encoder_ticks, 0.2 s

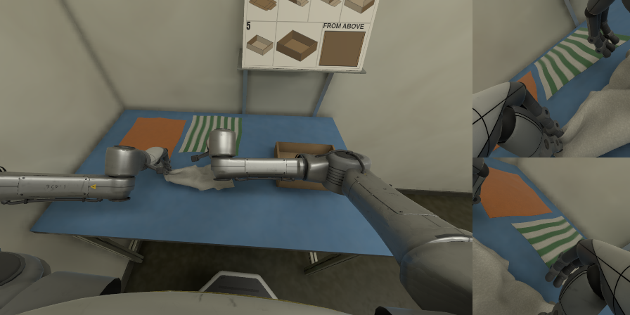R joints 60 17 -77 103 24 -81 76, 572 135 858, 1 0 -100, 93 38 1, 46, tips 14 20 134, 24 82 135, 7 82 135, -11 82 131. L joints 39 81 -78 134 12 -58 92, 512 318 853, 4 0 -100, -100 -1 -4, 0, tips 17 -41 134, 26 -53 135, 9 -54 136, -11 -52 132. Torso joints 722. Base. Head 5 50. Camera 132 9 1416, 64 5 -77, 9 -100 0
2728,2240,1176,3225,2322,1131,2910,46,14,20,134,24,82,135,7,82,135,-11,82,131,2497,2968,1159,3571,2189,1387,3090,0,17,-41,134,26,-53,135,9,-54,136,-11,-52,132,722,0,0,2048,2104,2616

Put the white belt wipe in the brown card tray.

2728,2243,1177,3226,2322,1132,2909,45,14,20,134,24,82,135,7,82,135,-11,82,131,2497,2968,1159,3571,2189,1387,3090,0,22,-81,114,19,-31,124,5,-41,129,-11,-52,132,722,0,0,2048,2104,2616
